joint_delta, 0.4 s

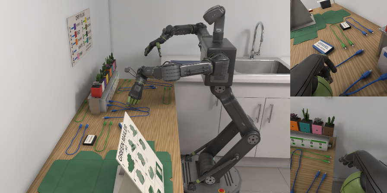R joints -3 99 14 127 -97 55 -111, 430 -300 198, 11 41 -91, 96 -27 0, 96, tips 15 -12 123, 21 106 124, 4 106 125, -13 107 122, -28 104 102. L joints 93 35 -109 97 54 -97 162, 564 248 45, 43 -1 -90, -2 -100 0, 33, tips 16 -14 109, 15 -79 110, 6 -44 74, -10 -40 66, -21 -39 59. Torso joints 432. Base. Camera 357 1709 764, 6 -91 -41, -100 -6 -1

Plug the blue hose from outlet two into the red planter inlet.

R501500500500500500500500t500500500i500500500 L496500505427484555424501t500501500i500500500m500500500r500500500l500500500 B500500500
